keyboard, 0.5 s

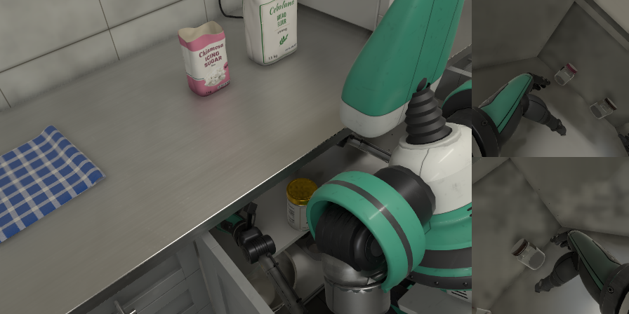R 82 862 1098, -91 27 31, 32 0 95, 96, tips 15 -12 123, 21 104 125, 4 106 125, -13 107 122, -27 101 104. L -105 867 766, 14 26 96, 99 0 -15, 96, tips 15 12 123, 21 -105 124, 4 -106 125, -12 -107 121, -29 -105 102. Camera 944, -7 68 73, 99 10 0

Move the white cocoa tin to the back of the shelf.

R> d27 r2 s56 L> d84 f2 s78 e6
